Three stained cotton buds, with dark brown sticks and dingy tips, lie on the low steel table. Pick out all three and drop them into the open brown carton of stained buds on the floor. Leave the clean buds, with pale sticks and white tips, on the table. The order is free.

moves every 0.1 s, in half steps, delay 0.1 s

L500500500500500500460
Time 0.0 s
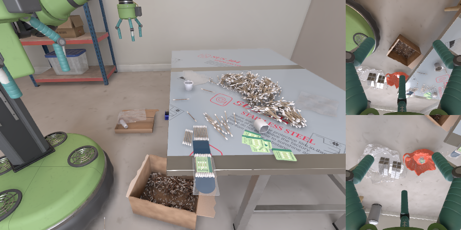C535 R442526311500600500565500576102e378480285 L448541472500600500565500576102e459482402

R499498489 L510502495500498500460
R497496474 L526504489498496499460
R494494450 L553506476497492497460
R491490426 L577510467495488496472
R490488409 L597514456493484494500
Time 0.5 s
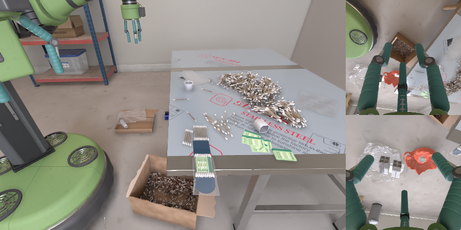C535 R441525305500600500565500576102e377480283 L454542469501600499562500578036e460483401

R490486403 L608516453492482493500
R490488416 L611518452492480493500
R492490435 L612520452492480493500
R495494461 L613524450492480493500
R498496480 L613524450492480493500
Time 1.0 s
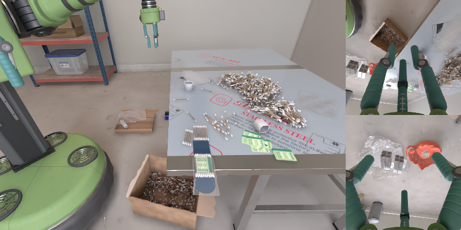C535 R439522288500600500565500576102e372481276 L476545459505600494551503586031e460487394

L612526452492480493500
L610528454492480493500
L610532454492480491500
L608536453492480491500
L608540453492480491500
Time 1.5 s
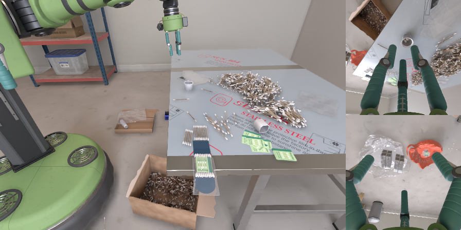C535 R439522285500600500565500576102e371481275 L504553447511599488536507593031e462492394

L607544457493480494500
L604552460493480494500
L599562461492480491500
L588572466492480491500
L573580472492482491500
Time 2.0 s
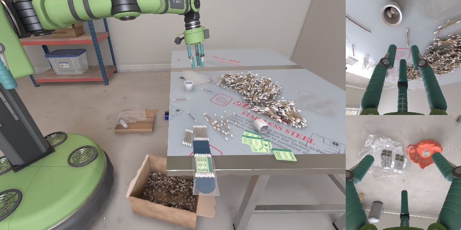C535 R439522285500600500565500576102e371481275 L526563437517597485523511597031e464501400

L551578482494484492500
L530566490495488494500
L513542500499492496500
L505520504
L501506502501498498500
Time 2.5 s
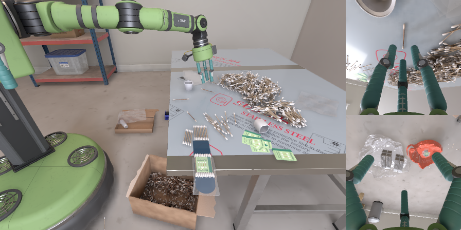C535 R439522285500600500565500576102e371481275 L537579433523596483512514598031e464513407

hold
hold
L502524499
L506546495
L506558493
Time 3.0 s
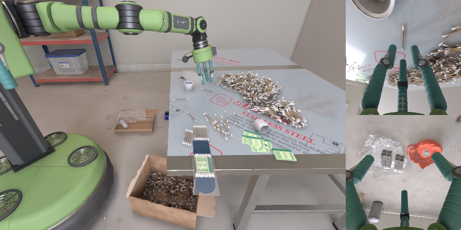C535 R439522285500600500565500576102e371481275 L537582432524596483512514598031e464514407

L506550493
L503534497
L500520500
hold
hold
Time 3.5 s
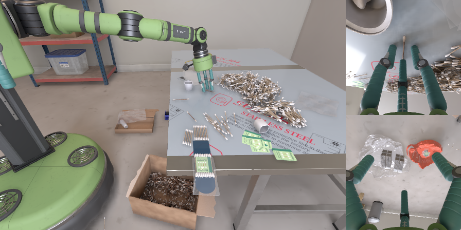C535 R438522285500600500565500576102e371481275 L538589431524596483512514598031e464520411

L500512500499500502490
L500512500500500500490
L500512500500500500490
L501510498500500500479
R504502501
L502508499
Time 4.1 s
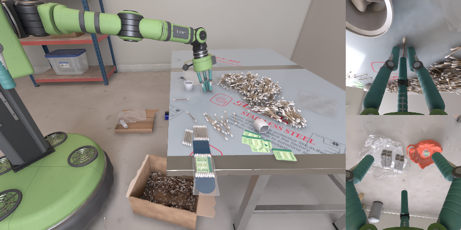C535 R438522285500600500565500576102e371481275 L538590432524596483512514598010e464520411

hold
hold
L492492491498502501500
L480478484495502503500
R500500500 L457464468493504502500
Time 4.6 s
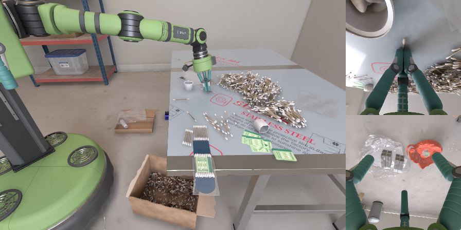C535 R439522285500600500565500576102e371481276 L537590431523596482512515598003e464520410

L438458456493504502500
L419460444491506503500
L408464439491506503500
L399470434493506504500
L393476432493506502500
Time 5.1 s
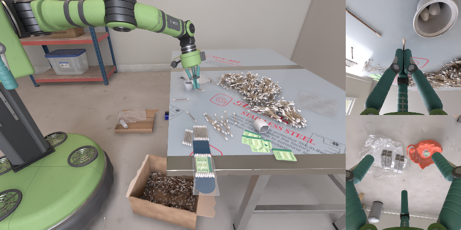C535 R439522285500600500565500576102e371481276 L521581420522594475515522596003e463508389

L390484434495506503500
L389492437496506501500
L388504441498506501500
L388518443498506499500
L392540449498506499500
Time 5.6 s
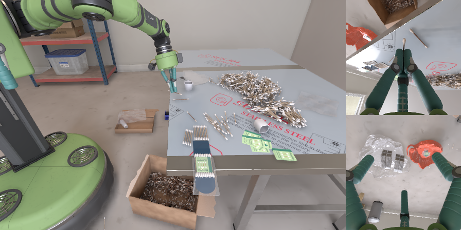C535 R439522285500600500565500576102e371481276 L496579406521594472519525595003e454498368

L401558455501506498500
L416582466501504498500
L434598476503504497500
L453612484503504497500
L468620488506504495500e492596491
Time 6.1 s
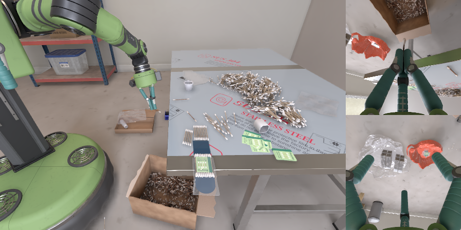C535 R439522285500600500565500576102e371481275 L476596397522593471523524594003e447504357

L481624492506504495500
L492624493506504495500
L500624494504502495500
L504624493506502493500e480596511
L507624490506502493500e465604506
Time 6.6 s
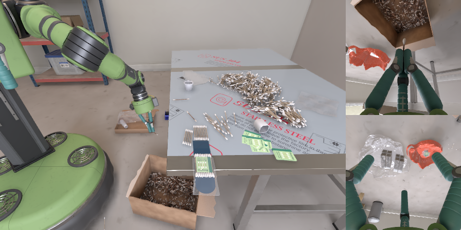C535 R439522285500600500565500576102e371481275 L473625395524593474527520594003e446525357

L510624486506504493500e461600511
L512622483506504495500e465592521
L514622481506504495500e459590525
L513622477506502495500e455588530
L512620472506502495500
